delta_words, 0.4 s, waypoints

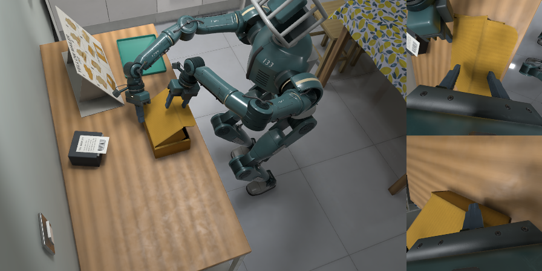R -181 1250 897, 14 83 -54, -67 48 56, 0. L -38 1153 904, -31 94 -12, 89 33 31, 62. Base. Camera 2120, 5 83 55, 100 -6 0

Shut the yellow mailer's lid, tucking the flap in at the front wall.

R right 2 down 1 tipaway 0 open 1 L left 7 down 13 near 3 tipaway 0 close 1 B500500500
